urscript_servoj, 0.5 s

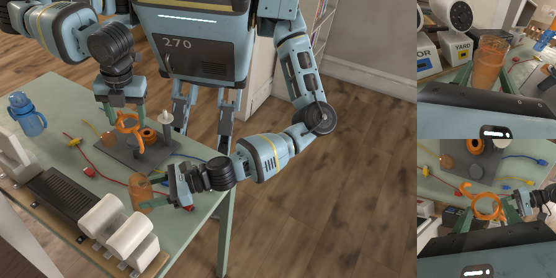R joints 128 24 -93 100 -79 90 -113, 474 -70 216, -1 -1 -100, -17 99 -1, 64. L joints 71 31 -68 87 119 -18 111, 568 -12 56, 37 -90 -21, -92 -38 0, 59. Torso joints 406. Base. Camera 1013 259 739, -70 -16 -70, -23 97 1
servoj([2.2426, 0.4154, -1.6267, 1.7502, -1.3750, 1.5754, -1.9789]) # right
rq_move(107) # right
servoj([1.2388, 0.5343, -1.1835, 1.5268, 2.0743, -0.3056, 1.9305]) # left
rq_move(118) # left
set_torso([0.406])
set_base([0.000, 0.000, 0.0000])

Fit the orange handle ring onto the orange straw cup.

servoj([2.1747, 0.1645, -1.7048, 1.2528, -1.4065, 1.5180, -1.8354]) # right
rq_move(128) # right
servoj([1.2408, 0.5358, -1.1857, 1.5298, 2.0728, -0.3035, 1.9330]) # left
rq_move(132) # left
set_base([0.000, 0.000, -0.0002])
